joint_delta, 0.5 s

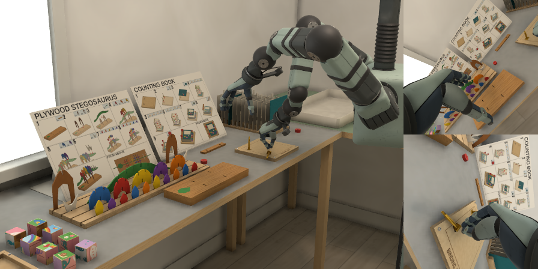R joints 133 -11 26 129 47 17 30, 429 -182 50, -7 -33 -94, 99 -15 -2, 0, tips 12 34 105, 20 41 105, 5 43 105, -8 34 53. L joints 147 39 55 117 50 -10 -34, 482 132 265, 1 0 -100, -91 41 -1, 81, tips 13 10 103, 18 -89 104, 3 -89 105, -11 -90 102. Torso joints 648. Base. Camera 144 1756 694, 26 -92 -30, -96 -27 0

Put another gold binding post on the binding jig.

R411471588457704492443500t500502500i500499499m500500499r500500500 L499500500501500502500500 T501 B500500500
